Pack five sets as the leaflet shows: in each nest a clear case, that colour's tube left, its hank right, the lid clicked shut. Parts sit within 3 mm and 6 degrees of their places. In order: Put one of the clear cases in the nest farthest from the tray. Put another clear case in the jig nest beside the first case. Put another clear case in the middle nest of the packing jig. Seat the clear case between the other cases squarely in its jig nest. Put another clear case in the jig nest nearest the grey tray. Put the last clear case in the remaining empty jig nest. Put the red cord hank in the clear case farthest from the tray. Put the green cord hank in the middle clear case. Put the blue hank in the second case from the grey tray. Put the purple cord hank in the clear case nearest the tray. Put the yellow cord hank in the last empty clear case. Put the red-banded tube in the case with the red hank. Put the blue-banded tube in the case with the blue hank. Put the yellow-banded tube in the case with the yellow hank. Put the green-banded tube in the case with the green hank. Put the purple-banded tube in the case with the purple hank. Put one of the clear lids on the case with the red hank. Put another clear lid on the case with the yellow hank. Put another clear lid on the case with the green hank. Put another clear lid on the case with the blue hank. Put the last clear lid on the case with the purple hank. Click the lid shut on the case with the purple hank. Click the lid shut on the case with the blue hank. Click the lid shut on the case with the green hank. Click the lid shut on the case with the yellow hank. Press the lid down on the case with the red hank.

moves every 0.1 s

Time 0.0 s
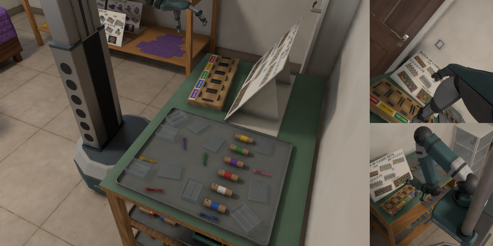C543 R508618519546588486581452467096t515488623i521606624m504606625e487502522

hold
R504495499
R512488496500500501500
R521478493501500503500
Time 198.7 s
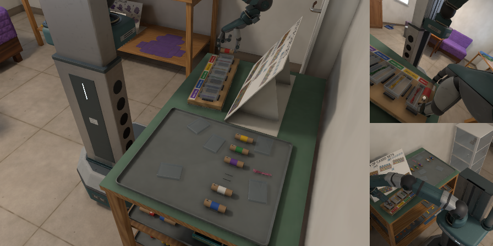C543 R549654539491597476405500532038t515510624i515580625m506545565e499571546

R499513501
R500510500
R500508500
hold
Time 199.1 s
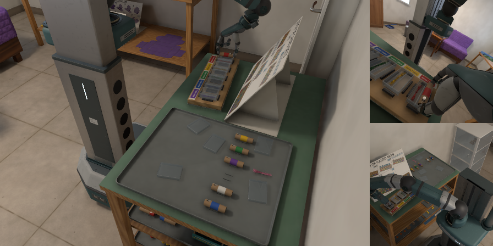C543 R549658540491597476405499532038t515510624i515580625m506545565e500574546

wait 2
R500501500
Rt501505500i501495500
Rt500502500i500498500
Rt500499500i500501500
Rt500497500i500503500
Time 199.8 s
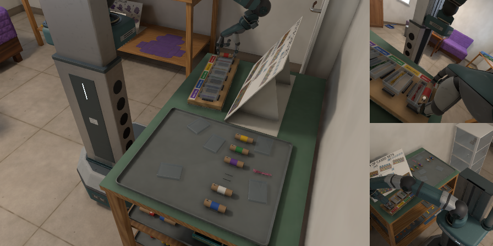C543 R549659540491597476405500532039t515509624i515581625m506545565e500574546

Rt500495500i500505500
Rt500496500i500504500
Rt500498500
Rt500501500i500502500m500499504
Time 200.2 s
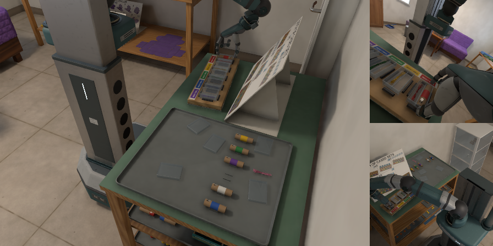C543 R549659540491597476405500532046t515504624i515585625m506545565e500574546

R500498500m500500506
R500491500m500500506
R500483500m500500505
R499481500m500499504
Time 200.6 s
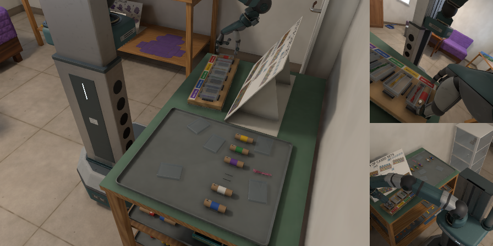C543 R549654540492597476405500532045t515506624i515587625m506544572e499572546

R499484500500500500500
R500491500
hold
hold
hold
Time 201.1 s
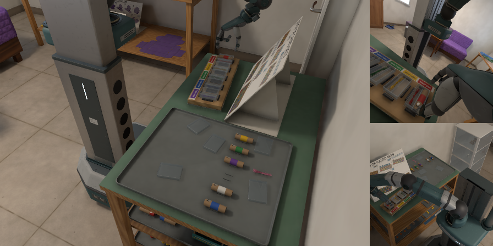C543 R549651540492597476405500532044t515506624i515587625m506543574e498569546

B499500499
B494500499
B488500500
B481500501
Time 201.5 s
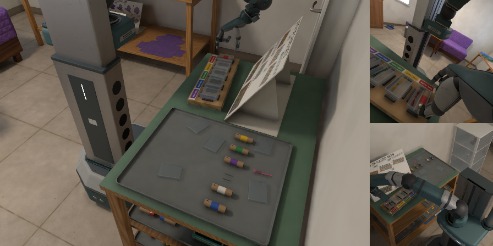C543 R548651537491597476405500532044t515506624i515587625m506543574e497569544

B475500501
B468500501
B462500501
B456500500
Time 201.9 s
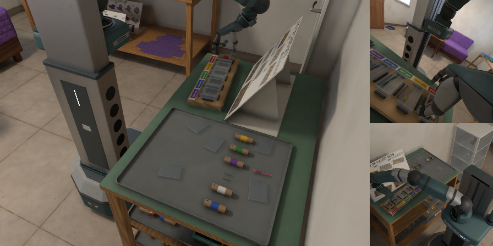C543 R543651526492597476405500532044t515506624i515587625m506543574e492569533

B450500500
B445500500
B440500500
B437500500
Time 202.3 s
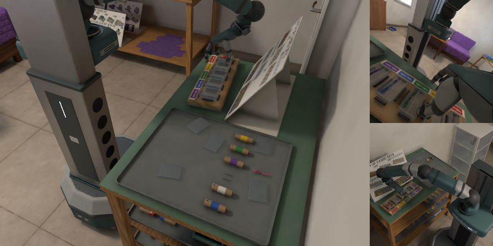C543 R533651506492597476405500532044t515506624i515587625m506543574e483569513

B433500500
B429500500
B427500500
B426500500
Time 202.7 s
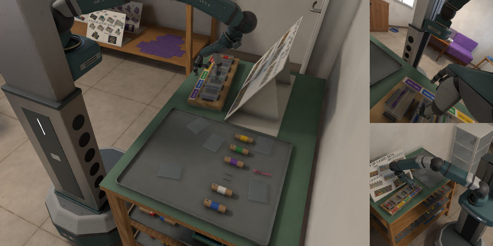C543 R521651480492597476405500532044t515506624i515587625m506543574e470569487

R500500501 B424500500
B422500499
B421500499
B422500499
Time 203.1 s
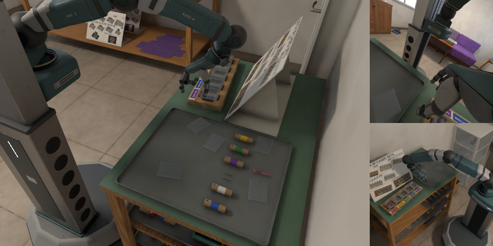C543 R507651452492597476405500532044t515506624i515587625m506543574e457569459

B423500500
B424500500
B426500500
B429500500
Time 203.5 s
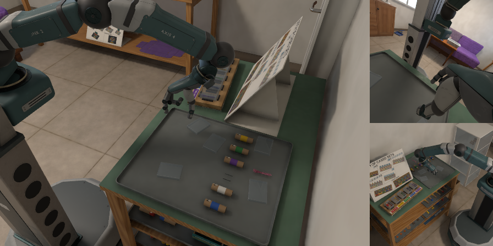C543 R494651424492597476405500532044t515506624i515587625m506543574e443569431

B432500500
B436500500
B440500499
B444500499
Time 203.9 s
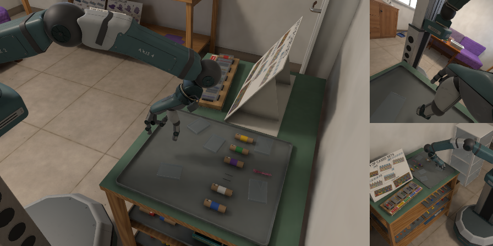C543 R482651400492597476405500532044t515506624i515587625m506543574e432569407

B449500500
B455500500
B461500500
B466500500
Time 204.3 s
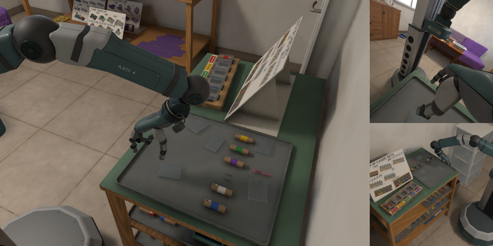C543 R474651382491597476405500532044t515506624i515587625m506543574e424569389

B473500500
B479500500
B486500500
B492500500
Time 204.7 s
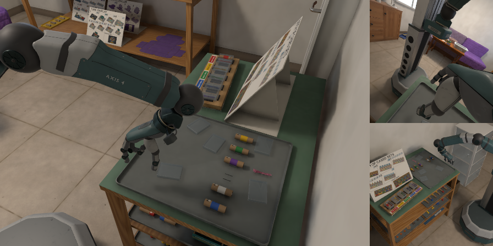C543 R470651374492597476405500532044t515506624i515587625m506543574e420569381

hold
hold
hold
hold
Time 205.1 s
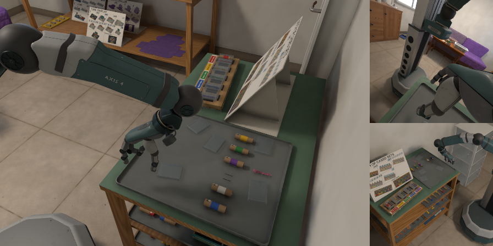C543 R470651374491597476405500532044t515506624i515587625m506543574e419569380

hold
hold
hold
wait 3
R505496498497504498500t500499500i500503500
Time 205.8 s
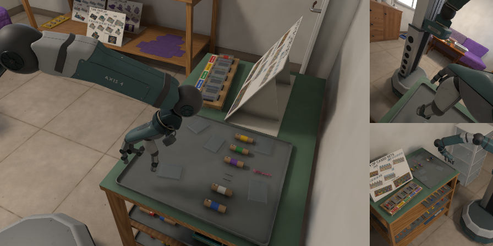C543 R470651373492597476405500533044t515506624i515587625m506543574e419569380

R510492496493509495500
R514492495490514492500i500502500
R516494495487518490500
R516496496486521489500
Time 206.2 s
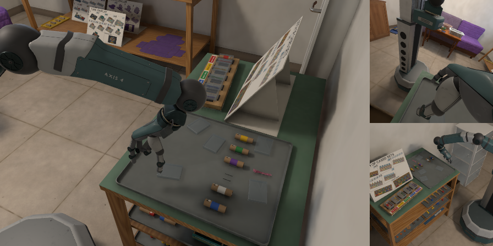C543 R476648371496593462416517551046t515505624i515589625m506543574e419569380

R516496496486523489500
R515497495487524488500
R515498495488525488500
R515499495489525488500
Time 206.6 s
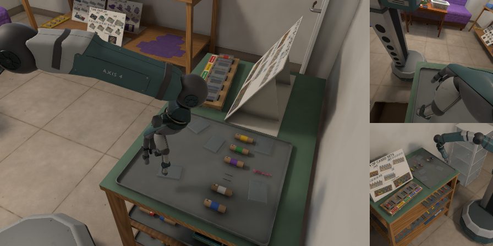C543 R482647369494585448442540571046t515505624i515589625m506543574e419568379

R515499495490525488500
R515499494491526488500
R514499494492526488500
R514500494493527488500
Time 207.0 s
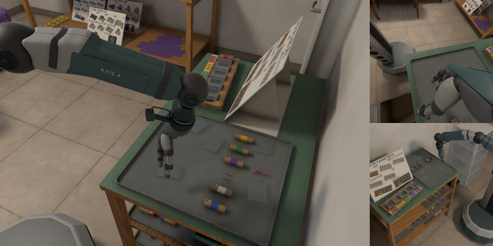C543 R488647366487580441478556580046t515505624i515589625m506543574e419567378

R515500494494527488500
R515500494495527488500
R515500494496527488500
R514500494497527489500
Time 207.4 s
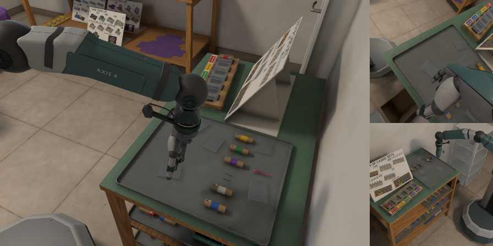C543 R494647364477579443519561577046t515505624i515589625m506543574e418566376

R514501493498527489500
R514501493499527488500
R513501493500527488500
R513501494501527488500
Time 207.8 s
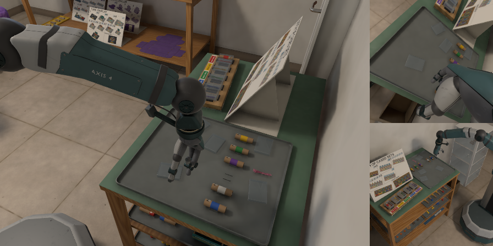C543 R499647362469583453556556561046t515505624i515589625m506543574e417564374

R513501493502527488500
R514501493503527487500
R513502493504527487500
R513502493505527488500
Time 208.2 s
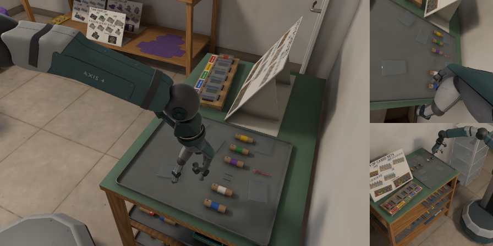C543 R505648359468590469584542536046t515505624i515589625m506543574e415560372

R512503492506526488500
R513503492506526487500
R512504493507526487500
R512505493508525487500
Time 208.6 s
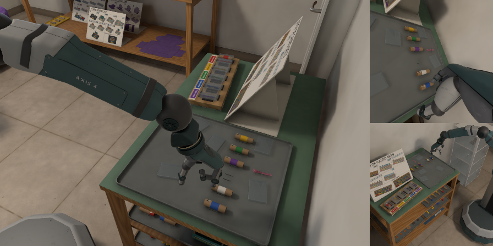C543 R510650357477597489597524504046t515505624i515589625m506543574e414558370

R512506492509525487500
R513507491510524486500
R513509491511524486500
R513512492511522487500
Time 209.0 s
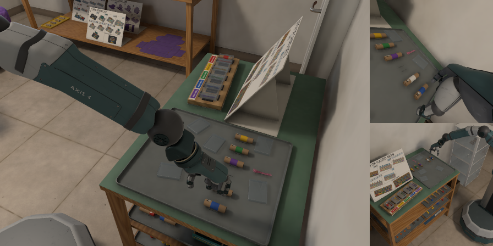C543 R516653354495599509596507473046t515505624i515589625m506543574e413557368

R512513493510518488500
R510513494507512492500
R507512495504507495500
R504508497
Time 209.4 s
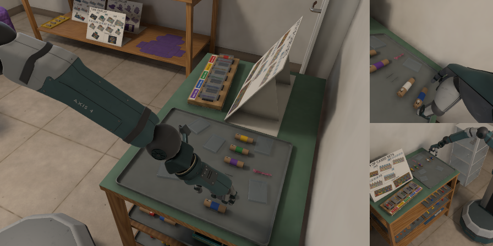C543 R521658352507598517591501458046t515505624i515589625m506543574e415561366

R502505498501501498500
R501502499500501499500
hold
R500500500500500500500
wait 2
R500500500
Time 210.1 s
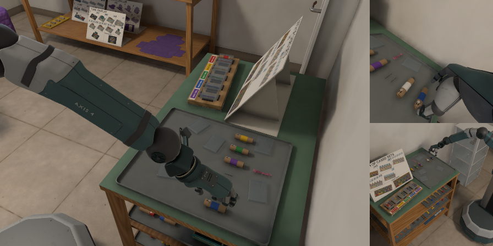C543 R521659352508598518590500457046t515505624i515589625m506543574e415562366

R500502500
R501510500
R501519500
R501522500
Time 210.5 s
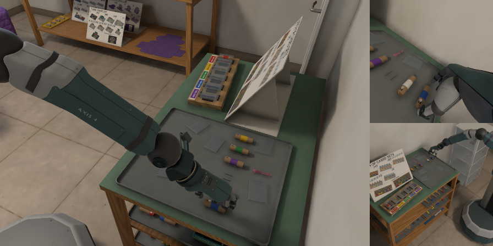C543 R521664352508598518590500457046t515505624i515589625m506543574e416564366

R500519500t500506500i500494500
R499512500t500502500i500498500
Rt501506500i501494500m500500498
R500500500t500504500i500495500m500500501
